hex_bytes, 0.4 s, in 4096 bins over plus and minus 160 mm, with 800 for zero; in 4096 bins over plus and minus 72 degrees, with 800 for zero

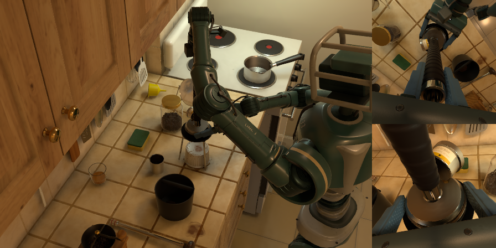R 44 1146 1252, -89 46 2, 2 -1 100, 92. L 42 900 1249, 0 100 1, 25 1 -97, 29. Base. Camera 1329, 0 67 74, 100 0 0

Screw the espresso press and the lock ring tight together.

8008008008008008004717FD7F98048057FCCDAE5B800800800
